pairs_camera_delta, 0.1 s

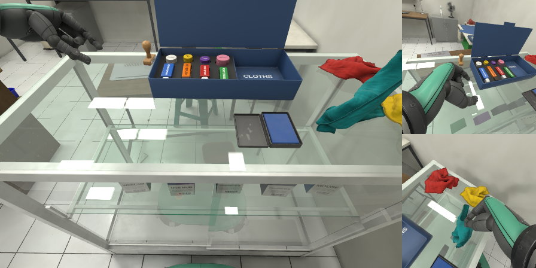R 398 -155 338, -35 37 86, 94 9 34, 0, tips 12 41 126, 17 49 125, 6 45 63, -10 43 56, -22 42 51. L -241 -181 396, 71 48 52, -1 75 -66, 30, tips 15 -16 125, 15 -78 126, 6 -44 74, -10 -40 66, -22 -39 59. Base. Head 0 44. Camera 337, 0 -66 -75

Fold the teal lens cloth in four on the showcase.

R: position x=-3 y=-23 z=-14 rotation rx=+3.0 ry=-4.3 rz=-5.6 thumb thumb_x=+5 thumb_y=+24 thumb_z=-8 index index_x=+4 index_y=-20 index_z=-9 middle middle_x=+0 middle_y=+0 middle_z=+0 ring ring_x=+0 ring_y=+0 ring_z=+0 little little_x=+0 little_y=+0 little_z=+0 | L: position x=+0 y=+0 z=+0 grip=-1 thumb thumb_x=-1 thumb_y=+0 thumb_z=+0 index index_x=+0 index_y=+1 index_z=+0 middle middle_x=+0 middle_y=+0 middle_z=-1 ring ring_x=+0 ring_y=+0 ring_z=-1 little little_x=+0 little_y=+0 little_z=+0 | base forward=+0 left=+0 turn_left=+0.0
